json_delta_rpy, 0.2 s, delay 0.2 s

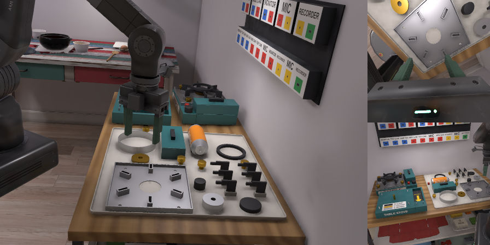R 152 -417 165, 0 0 -100, 0 -100 0, 70. Base. Camera -517 -817 532, 85 37 -39, 43 -90 10

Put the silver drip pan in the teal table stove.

{"arm": {"position": {"x": 7.6, "y": 18.8, "z": -38.1}, "rotation": {"roll": -0.1, "pitch": 0.1, "yaw": -0.1}, "grip": 0.34}}
